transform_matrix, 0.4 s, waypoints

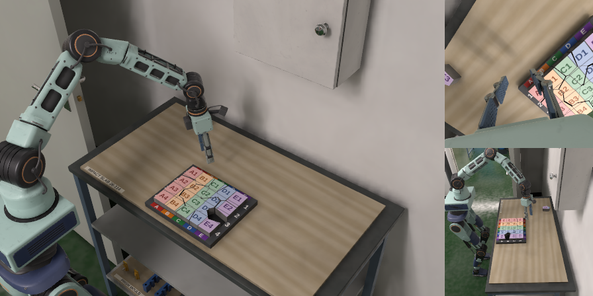R 601 -148 910, 9 -6 -99, -54 -84 0, 60. Base. Camera -402 -1083 2094, 58 50 -65, 63 -77 -3
matrix: 0.839 -0.536 0.092 0.601 -0.533 -0.844 -0.059 -0.148 0.109 0.000 -0.994 0.910; gripper: 0.060
base: 0.000 0.000 0.000

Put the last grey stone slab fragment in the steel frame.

matrix: 0.934 -0.290 0.209 0.718 -0.284 -0.957 -0.060 -0.035 0.218 -0.003 -0.976 0.910
